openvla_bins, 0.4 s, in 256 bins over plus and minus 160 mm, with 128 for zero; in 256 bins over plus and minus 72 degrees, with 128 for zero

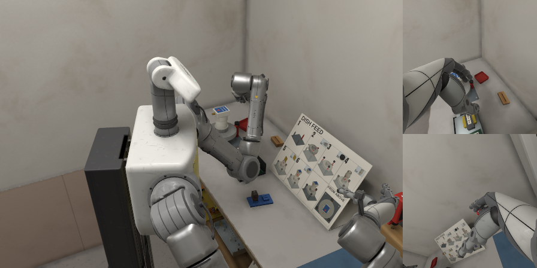R 438 150 1064, -9 -34 94, 99 3 10, 104, tips 9 -10 133, 25 112 135, 7 113 135, -11 113 131. L 216 -136 1761, 43 64 63, 39 50 -77, 68, tips 12 -9 134, 25 -93 135, 7 -93 136, -11 -43 71. Base. Camera 1165, -4 -83 -55

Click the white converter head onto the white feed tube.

done
